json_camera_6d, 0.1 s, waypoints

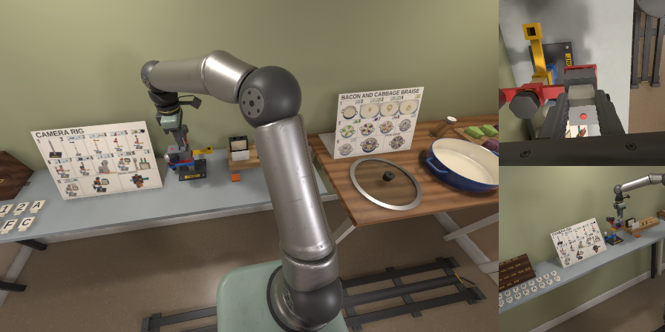R -245 -94 663, 0 64 76, 16 75 -64, 30. Base. Camera 721, 0 -64 -76
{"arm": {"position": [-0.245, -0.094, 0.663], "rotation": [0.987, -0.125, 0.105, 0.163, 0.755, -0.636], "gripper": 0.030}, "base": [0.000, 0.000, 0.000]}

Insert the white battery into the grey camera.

{"arm": {"position": [-0.245, -0.089, 0.669], "rotation": [0.987, -0.125, 0.104, 0.163, 0.754, -0.636], "gripper": 0.000}, "base": [0.000, -0.001, 0.000]}
